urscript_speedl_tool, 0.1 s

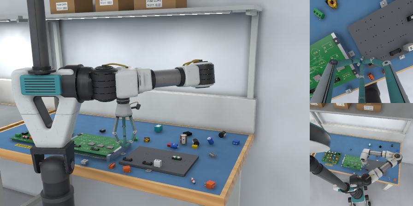R -149 533 1323, 0 100 0, 14 0 -99, 6, tips 0 -12 199, 5 6 197, -6 5 197. Base. Camera 599, -1 25 97, 100 2 0

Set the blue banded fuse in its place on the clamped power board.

speedl(in_tool([-0.201, -0.028, -0.030, -0.02, 0.00, 0.77]), a=5)
rq_move(255)
set_thumb([0.000, 0.000, 0.000])
set_index([0.000, 0.000, 0.000])
set_middle([0.000, 0.000, 0.000])
set_base([0.000, 0.000, 0.00])
